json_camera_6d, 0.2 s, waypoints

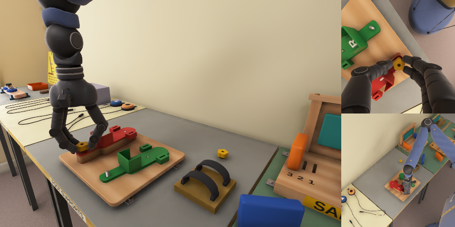R -243 81 525, 0 94 34, -99 4 -13, 23, tips 0 -24 176, 15 20 178, -15 23 178. Camera 1112, 0 -94 -34
{"arm": {"position": [-0.243, 0.081, 0.525], "rotation": [0.133, 0.334, -0.933, -0.991, 0.044, -0.125], "gripper": 0.023, "thumb": [0.000, -0.024, 0.176], "index": [0.015, 0.020, 0.178], "middle": [-0.015, 0.023, 0.178]}}

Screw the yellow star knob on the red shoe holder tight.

{"arm": {"position": [-0.243, 0.080, 0.526], "rotation": [0.126, 0.335, -0.934, -0.992, 0.041, -0.119], "gripper": 0.028, "thumb": [0.000, -0.026, 0.175], "index": [0.015, 0.024, 0.177], "middle": [-0.015, 0.027, 0.177]}}
